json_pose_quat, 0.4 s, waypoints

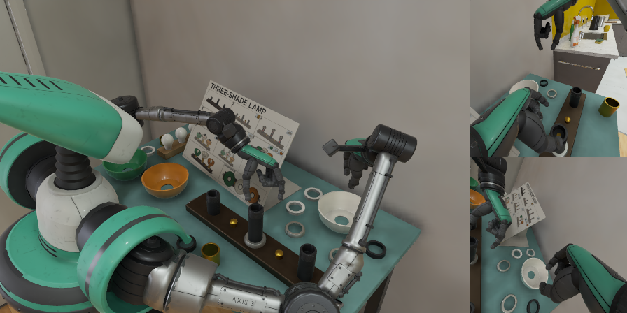R 540 -333 271, 10 10 -99, 70 70 14, 15, tips 15 26 124, 15 68 126, 7 44 74, -10 40 66, -21 39 59. L 439 -163 176, -35 -38 -85, -74 68 0, 45, tips 15 -6 124, 15 -88 125, 6 -43 74, -10 -40 66, -21 -39 60. Base. Camera -140 -652 823, 57 59 -57, 71 -70 -1
{"right": {"position": [0.540, -0.333, 0.271], "rotation": [0.026, 0.380, 0.922, 0.068], "gripper": 0.015, "thumb": [0.015, 0.026, 0.124], "index": [0.015, 0.068, 0.126], "middle": [0.007, 0.044, 0.074], "ring": [-0.010, 0.040, 0.066], "little": [-0.021, 0.039, 0.059]}, "left": {"position": [0.439, -0.163, 0.176], "rotation": [0.249, 0.387, -0.881, 0.109], "gripper": 0.045, "thumb": [0.015, -0.006, 0.124], "index": [0.015, -0.088, 0.125], "middle": [0.006, -0.043, 0.074], "ring": [-0.010, -0.040, 0.066], "little": [-0.021, -0.039, 0.060]}, "base": [0.000, 0.000, 0.000]}

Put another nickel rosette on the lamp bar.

{"right": {"index": [0.016, 0.068, 0.126], "ring": [-0.010, 0.041, 0.066], "little": [-0.022, 0.039, 0.059]}, "left": {"position": [0.508, -0.187, 0.135], "rotation": [0.075, 0.469, -0.879, 0.040], "gripper": 0.044, "index": [0.015, -0.087, 0.125], "little": [-0.021, -0.039, 0.059]}}
